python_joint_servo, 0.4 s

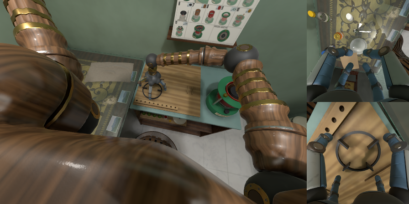R joints -3 85 -111 89 85 -70 84, 537 210 824, 0 -1 -100, 98 18 0, 195, tips 0 -108 179, 108 0 179, 0 108 179, -108 0 179. L joints 42 110 78 116 -112 -91 -2, -8 732 1211, 0 1 -100, 93 -37 0, 50, tips 0 35 179, 35 0 178, 0 -34 179, -35 0 179. Torso joints 335. Base. Camera 92 27 1557, 39 15 -91, 37 -93 0
right.servo_j([-0.052, 1.480, -1.931, 1.559, 1.477, -1.213, 1.464])
right.gripper.move(0.195)
right.move_thumb(0.000, -0.108, 0.179)
right.move_index(0.108, 0.000, 0.179)
right.move_middle(0.000, 0.108, 0.179)
right.move_ring(-0.108, 0.000, 0.179)
left.servo_j([0.735, 1.914, 1.369, 2.026, -1.957, -1.591, -0.041])
left.gripper.move(0.050)
left.move_thumb(0.000, 0.035, 0.179)
left.move_index(0.035, 0.000, 0.178)
left.move_middle(0.000, -0.034, 0.179)
left.move_ring(-0.035, 0.000, 0.179)
torso.move(0.335)
base.move(0.000, 0.000, 0.000)

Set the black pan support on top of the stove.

right.servo_j([-0.063, 1.452, -1.942, 1.538, 1.450, -1.199, 1.465])
left.move_index(0.035, 0.000, 0.179)
left.move_middle(0.000, -0.035, 0.179)
left.move_ring(-0.034, 0.001, 0.179)
